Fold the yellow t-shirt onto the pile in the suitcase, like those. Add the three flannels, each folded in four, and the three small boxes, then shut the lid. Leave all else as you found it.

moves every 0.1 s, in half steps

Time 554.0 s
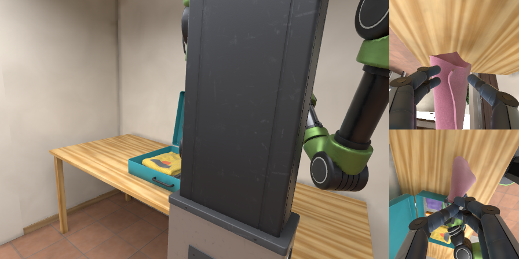C513 R597556485493597521467518407000t500500640i512508646m488502643e596554386 L577610498558571460556500583047t500533645i512468646m488469646e505556426

L530490471t500502500m500498500
L526492473t500501500i500499500
L522494478
L513496486
hold
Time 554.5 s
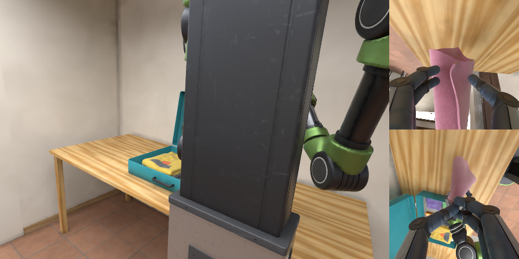C513 R597556485493597521468518407000t500500640i512508646m488502643e596554386 L582609494558571460556500583049t500534645i512467646m488467646e504556424

hold
hold
L504498495502502499500
L509498492503506498500t500496500i500503500m500503500
L515500489507508496500t500497500
L517500490506508494500t500496500
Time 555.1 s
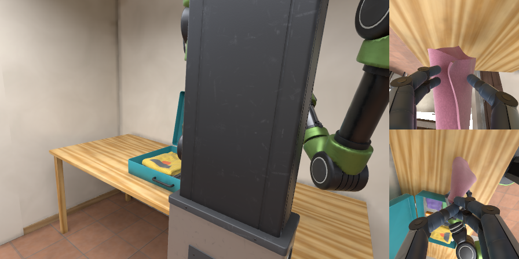C513 R597556485493597521467518407000t500500640i512508646m488502643e596554386 L583609493558571460559497581045t500531645i512470646m488469646e504556424

L517500490506508494500t500490498i500508499m500508499
L514500492506508494500t500495500i500505500m500505500
L509500492t500496500i500504500m500504500
L508498493505504497500t500500501i500500501m500500501
Lt500493498i500505499m500505499
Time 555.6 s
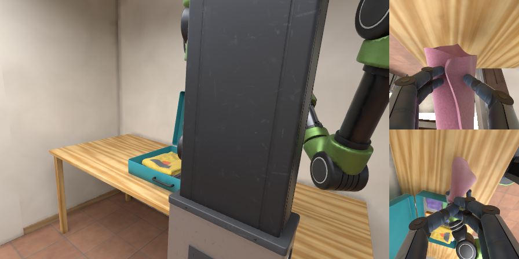C513 R597556485493597521467518407000t500500640i512508646m488502643e596554386 L586609492559571460562493578033t500525645i512475646m488475647e504556424

Lt500486495i500511497m500511497
Lt500484494i500513496m500513496
Lt500487496i500511497m500511497
Li500507499m500507499
Lt500495499i500506499m500506499
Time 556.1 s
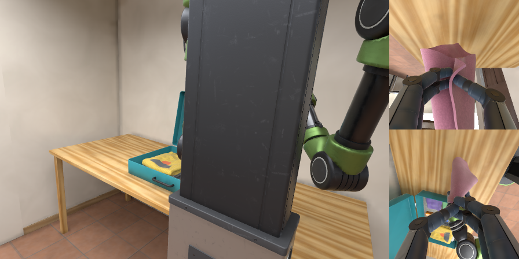C513 R597556485493597521467518407000t500500640i512508646m488502643e596554386 L586609492559571460562492578000t500506639i512490643m488489643e504556424

Lt500497500i500504500
Lt500496499i500505499m500505499
Lt500494499i500506499m500506499
Lt500493498m500507498
Lt500492497i500507498m500508497
Lm500509497
Lt500492496i500508497
Lt500491496m500509497
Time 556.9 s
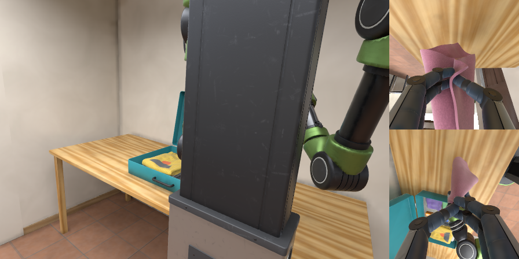C513 R597556485493597521467518407000t500500640i512508646m488502643e596554386 L586609492559571460562492578000t500505641i512493644m488492644e504556424

hold
Lm500509496
Li500508497m500510496
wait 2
R504502491498504501500 L493492500502502503500t500490496
R509506483498506501500 L484484500507504508500
R516510477497510502500 L477474500513506514500i500509496
R520514470497514502500 L472470500517506518500t500490495m500511496
R522516466495516503500 L468464500521508520500
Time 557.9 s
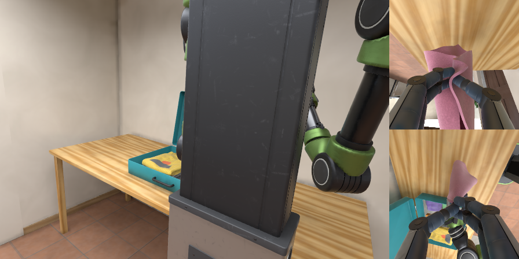C513 R599558483493598520463516408000t500500640i512508646m488502643e597554384 L583606493554576463564492576000t500504642i512493644m488491645e503556423

R523518464494518501500 L466462501522508522500
R523520464494518501500 L464460502522510522500t500489495
R521520465494518501500 L464462502522510522500
R520524463493518500500 L465462500522508522500m500511495
R517526462493518500500 L467462496520508523500i500510496
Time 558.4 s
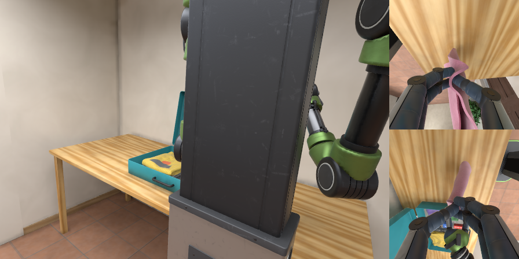C513 R604562476494598517452512413000t500501639i512507645m488501643e597555378 L576599494540588473570490571000t500504642i512492644m488492645e502556419

R516530460492518498500t500517489 L468462493520508523500
R514532460492516498500 L470462492519508524500
R514534460492516498500 L472464491518508522500m500512495
R512536461492516498500 L472464491518508522500
R512536461493516495500 L472466491518508522500
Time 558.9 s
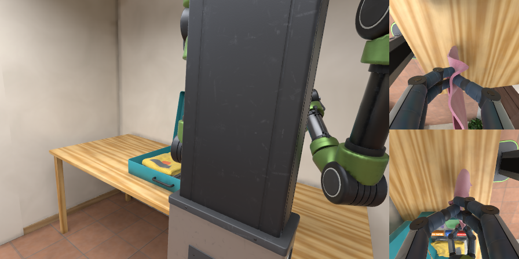C513 R607568469497599512443508419000t500501639i512507645m488501643e597556372 L569593493525595483575492566000t500504642i512493645m488492645e500556417

R508536463493518495500 L472466488518508522500
R506538462493518495500 L476466486519508521500
R502538464494518497500 L477466484519506521500
R500538465494518497500 L480468482518506519500
R500536468494518497500 L480472482518506519500
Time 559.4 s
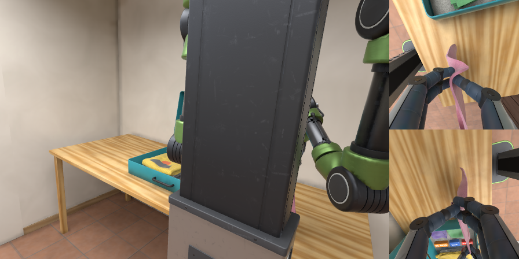C513 R608576462501600507433506426000t500501639i512507645m488501643e597556365 L564586491510599495579495561000t500504642i512493645m488492645e497555415

R499532470494516497500 L484474484516506516500
R498528473496512498500i500480489 L486478487513506514500
R498518480 L489486490
R499510487499504498500 Li500510495
R500504493 Lt500488494
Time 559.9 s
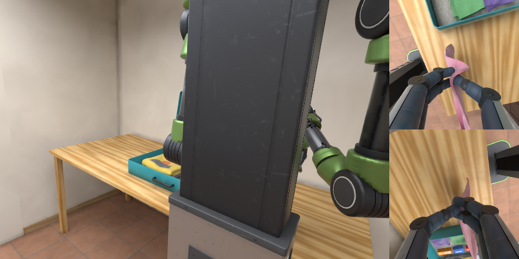C513 R608581457502600505428505431000t500502639i512506645m488501643e597556362 L562583489502600502581497558000t500504642i512493645m488492645e494555414

hold
L497498499
hold
hold
hold
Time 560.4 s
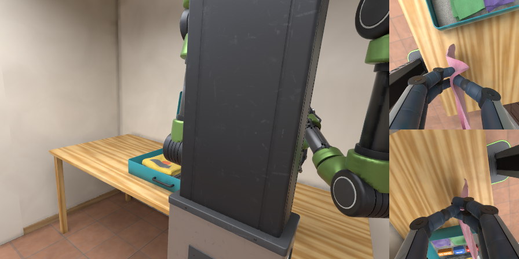C513 R608581457503600505428505431000t500501639i512505645m488501643e597556362 L562582489502600503581497558000t500504642i512493645m488492645e494555414

hold
hold
hold
hold
hold
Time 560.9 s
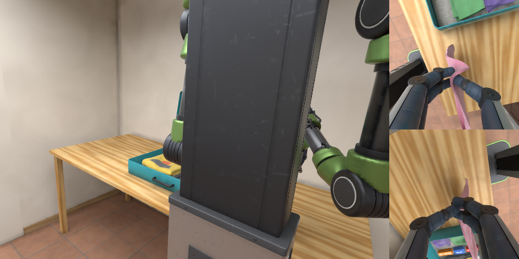C513 R608581457503600505428505431000t500501639i512505645m488501643e597556362 L562582489502600503581497558000t500504642i512493645m488492645e494555414

hold
hold
hold
hold
hold
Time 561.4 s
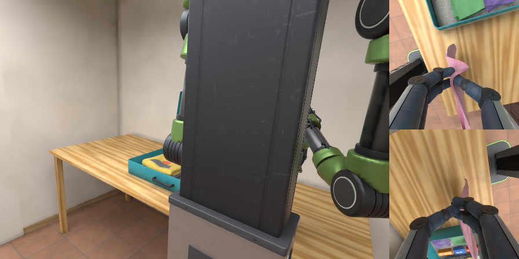C513 R608581457503600505428505431000t500501639i512505645m488501643e597556362 L562582489502600503581497558000t500504642i512493645m488492645e494555414

hold
hold
hold
hold
hold
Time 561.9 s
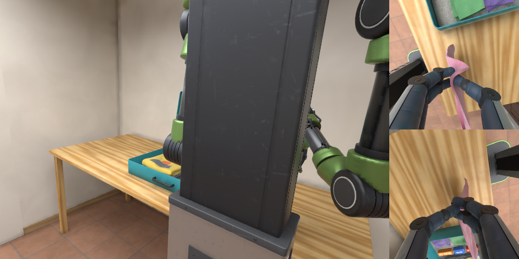C513 R608581457503600505428505431000t500501639i512505645m488501643e597556362 L562582489502600503581497558000t500504642i512493645m488492645e494555414

hold
R501504497e500506500 L497506499e499506498
R501520497e500522500 L497520499e499520498
R501536497e500538500 L497538499e499538498
R501546497e500550500 L499548498e499550498
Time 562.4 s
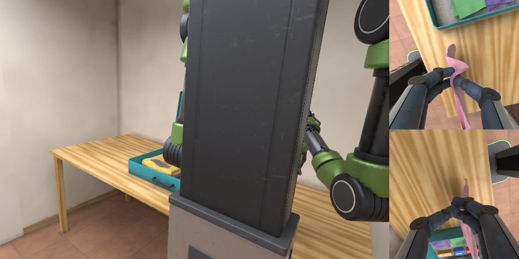C513 R607585457503600505428505431000t500501639i512505645m488501643e597559362 L562586489502600503581497558000t500504642i512493645m488492645e494557414

R502544496e500548500 L499544498e499548498
Re500532500 L499530498e499532498
R501514497 Le499516498
hold
L497500499
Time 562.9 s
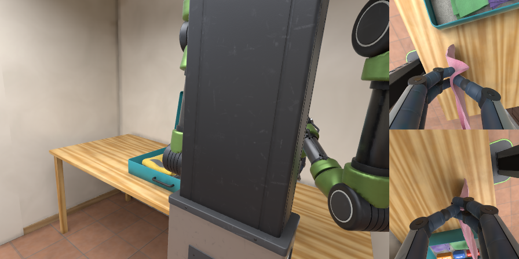C513 R607590457503600505428505431000t500501639i512505645m488501643e597565362 L562591488502600503581497558000t500504642i512493645m488492645e494563414

hold
hold
hold
hold
hold
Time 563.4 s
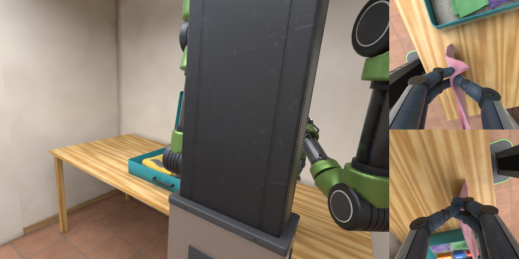C513 R607590457503600505428505431000t500501639i512505645m488501643e597565362 L562591489502600503581497558000t500504642i512493645m488492645e494563414

hold
hold
hold
hold
hold
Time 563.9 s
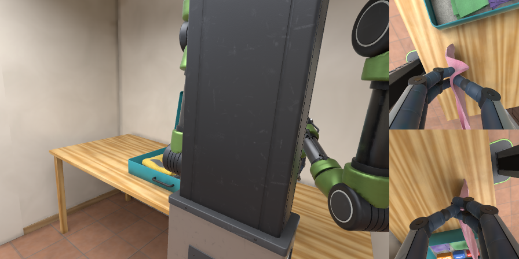C513 R607590457503600505428505431000t500501639i512505645m488501643e597565362 L562591489502600503581497558000t500504642i512493645m488492645e494563414

hold
hold
hold
R506506503498500501500 L501506506
R511514510495502503500 L506512515498502501500
R517522518491504505500 L513520522495502503500
